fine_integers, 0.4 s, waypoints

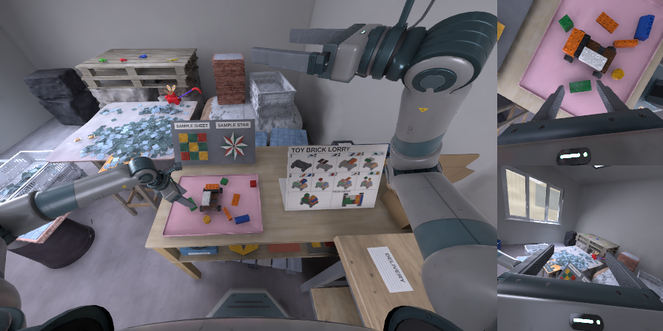R 552 -59 630, 64 76 -7, 77 -64 9, 128. L 528 273 70, 19 -24 -95, -78 -62 0, 80. Head 0 47. Camera 135 2 712, 68 0 -73, 0 -100 0
55221,-5942,62973,-17591,-9150,-17025,12800,52782,27343,7009,26836,-12923,4226,7971,13,8218

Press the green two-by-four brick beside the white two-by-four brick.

55235,-5960,62965,-17580,-9144,-17036,12800,52867,27497,5471,26795,-13020,4234,7971,16,8218
